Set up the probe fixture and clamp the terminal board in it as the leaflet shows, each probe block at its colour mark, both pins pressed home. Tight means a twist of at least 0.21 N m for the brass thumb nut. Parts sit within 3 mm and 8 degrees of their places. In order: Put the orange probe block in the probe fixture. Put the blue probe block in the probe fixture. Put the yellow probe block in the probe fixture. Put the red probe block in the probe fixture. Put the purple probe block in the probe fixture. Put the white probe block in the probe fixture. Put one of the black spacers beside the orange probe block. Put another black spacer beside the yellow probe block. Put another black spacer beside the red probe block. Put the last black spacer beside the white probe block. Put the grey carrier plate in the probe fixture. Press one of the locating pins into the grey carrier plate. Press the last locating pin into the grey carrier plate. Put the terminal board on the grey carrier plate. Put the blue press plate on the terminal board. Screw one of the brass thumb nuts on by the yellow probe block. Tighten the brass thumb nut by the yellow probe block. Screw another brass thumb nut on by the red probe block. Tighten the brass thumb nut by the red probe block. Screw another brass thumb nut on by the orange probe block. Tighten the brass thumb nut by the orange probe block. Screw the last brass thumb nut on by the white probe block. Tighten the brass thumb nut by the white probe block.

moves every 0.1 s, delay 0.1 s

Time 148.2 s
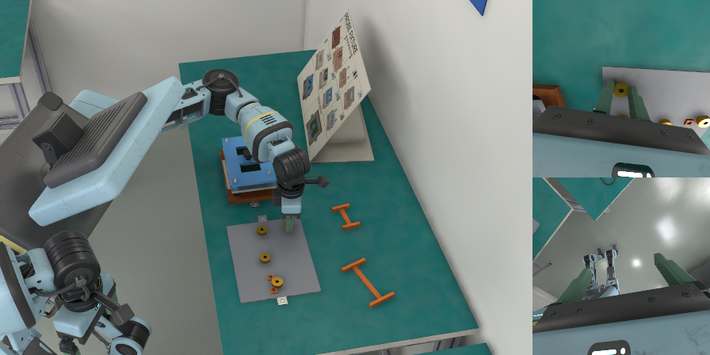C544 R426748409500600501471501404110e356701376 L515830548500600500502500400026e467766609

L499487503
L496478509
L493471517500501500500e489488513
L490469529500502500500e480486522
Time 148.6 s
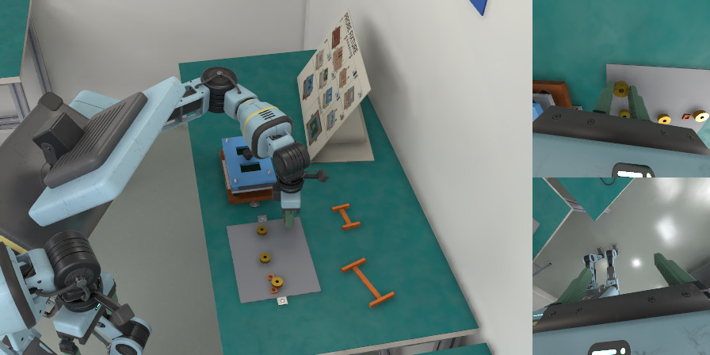C544 R426748409500600501471501404110e356701376 L514824550500600500502500400026e466764611

L486471537500502501500e474487526
L484474543500502501500
L484476544501502500500
L484482542501502500500
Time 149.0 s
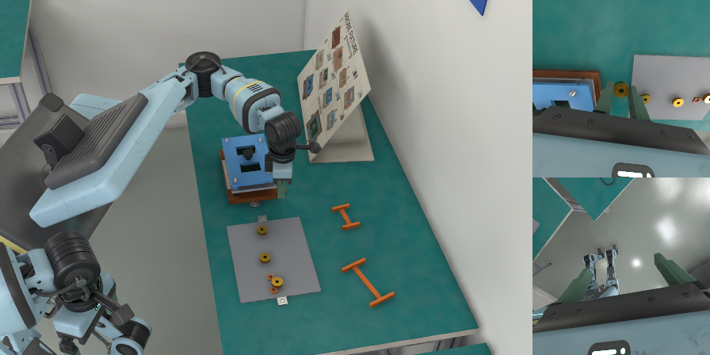C544 R426748409500600501471501404110e356702376 L508812565500600500499500400026e455759621

L486488537500502501500
L489497529500502501500
L493504521
L496509512
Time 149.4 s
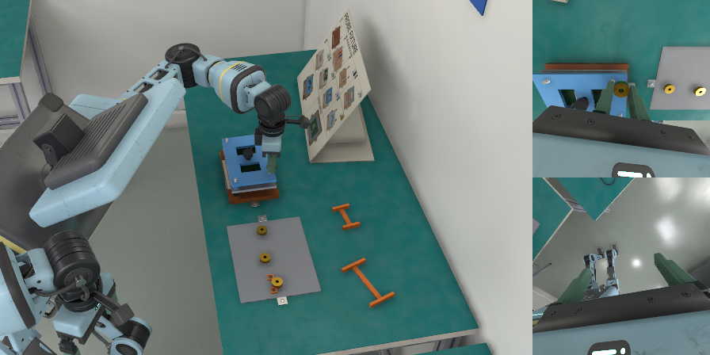C544 R426748409500600501471501404110e356702376 L502806581500600500496500400026e442759629

L499509504
L500505500
hold
hold
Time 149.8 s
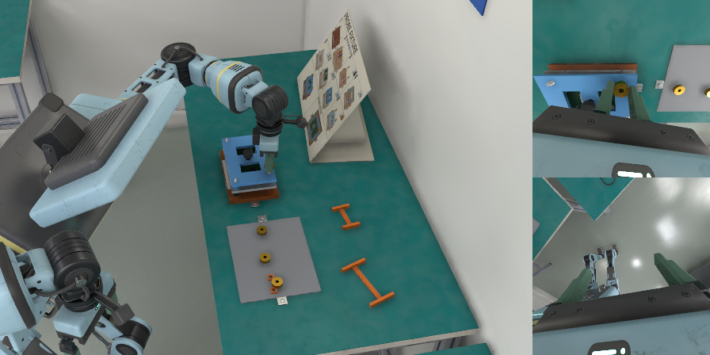C544 R426748409500600501471501404110e356702376 L501810584500600500496500400026e440759630

L500500500
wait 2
L500501500
L500503500
L500505500
L500506500
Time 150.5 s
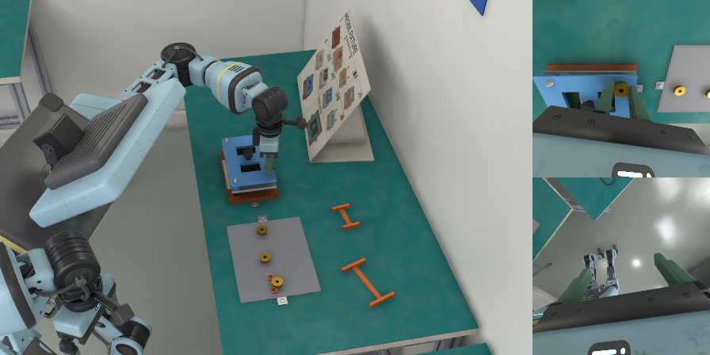C544 R426748409500600501471501404110e356702376 L501810584500600500496500400026e440759630

L500506500
L500506500500504500500
L500504500500522500500
L500501500500541500500
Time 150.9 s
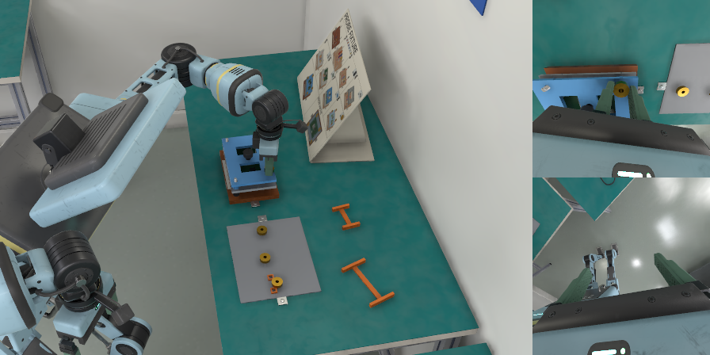C544 R426748409500600501471501404110e356702376 L501813584500600500489500401026e439760630

L500501500500551500500
L500501500500553500500
L500501500500553500500
L500501500500553500500
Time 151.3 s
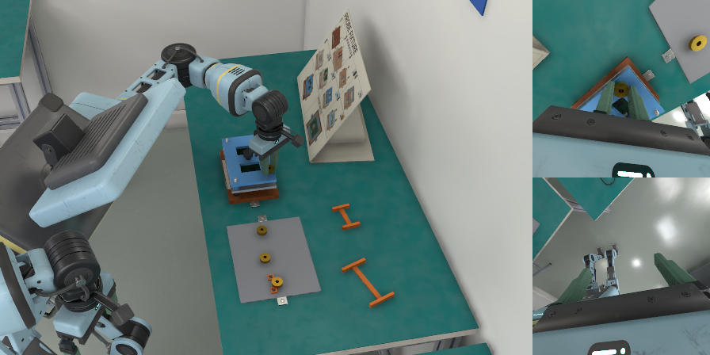C544 R426748409500600501471501404110e356702376 L501813584500600500425500434025e439760631

L500501500500553500500
L500501500500553500500
L500501500500553500500e499497501
L500501500500553500500
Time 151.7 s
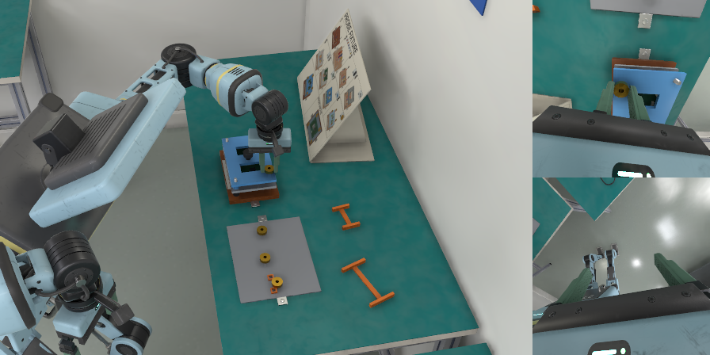C544 R426748409500600501471501404110e356702376 L501813584500600500400500508025e439760631

L500501500500553500500
L500501500500553500500
L500501500500553500500
L500501500500553500500
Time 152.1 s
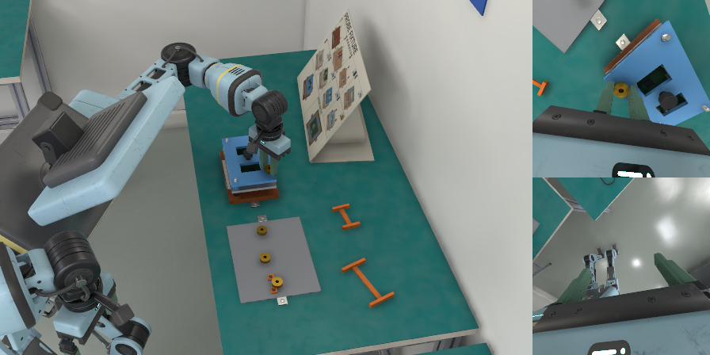C544 R426748409500600501471501404110e356701376 L501813584500600500435500576025e439760631

L500501500500553500500
L500501500500553500500
L500501500500553500500
L500501500500550500500
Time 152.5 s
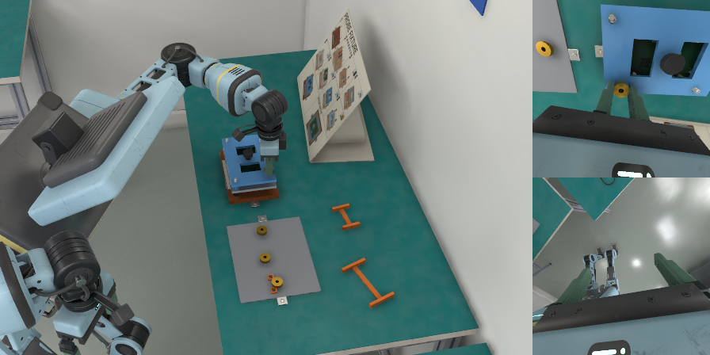C544 R426748409500600501471501404110e356701376 L501813584500600500509500600025e439760631

L500501500500531500500
L500501500500511500500
hold
hold
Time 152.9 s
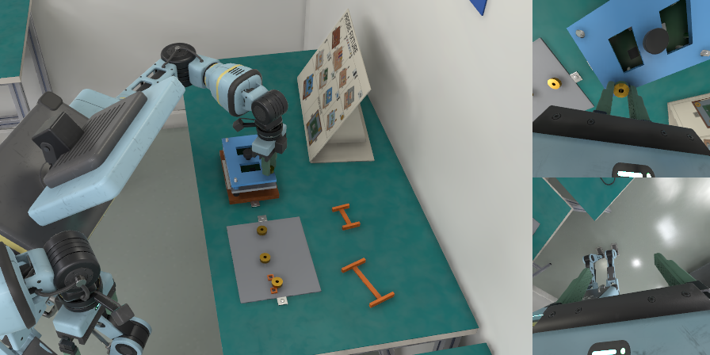C544 R426748409500600501471501404110e356701376 L501813584500600500545500589025e439760631

L500501500500500500511
hold
hold
hold
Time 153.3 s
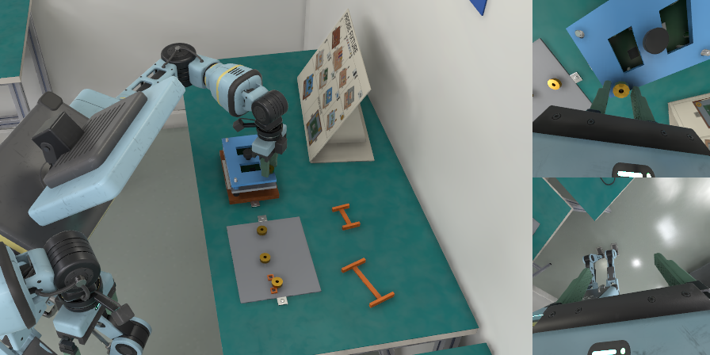C544 R426748409500600501471501404110e356701376 L501813584500600500546500589036e439760631

L500499500500496500500
L500500500500477500500
L501500500500456500500
L501500500500447500500
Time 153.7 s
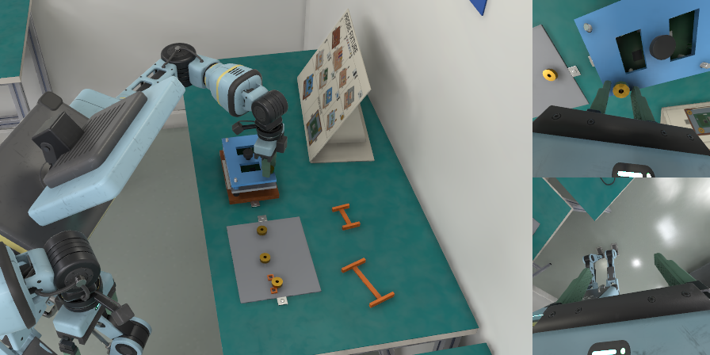C544 R426748409500600501471501404110e356701376 L501813584500600500524500597036e439760631

L500500500500445500500
L499500500500445500500
L500499500500445500500
L500500500500445500500
